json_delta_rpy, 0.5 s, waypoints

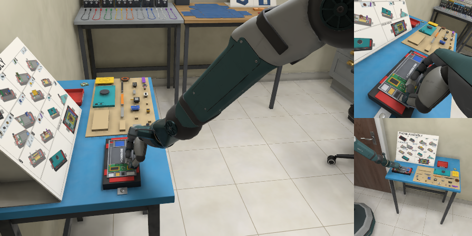R 394 566 42, -19 41 -89, 90 43 0, 5, tips 18 31 107, 18 59 108, 7 44 68. Base. Camera -170 349 542, 84 14 -53, 18 -98 3

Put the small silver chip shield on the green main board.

{"arm": {"position": {"x": -1.9, "y": -2.6, "z": -16.3}, "rotation": {"roll": 0.8, "pitch": 1.6, "yaw": -1.9}, "grip": 0.00, "thumb": {"thumb_x": -0.1, "thumb_y": 2.6, "thumb_z": -2.0}, "index": {"index_x": 0.7, "index_y": -4.1, "index_z": -2.0}, "middle": {"middle_x": 0.0, "middle_y": 0.0, "middle_z": -0.1}}, "base": {"forward": -0.1, "left": 0.0, "turn_left": 0.0}}
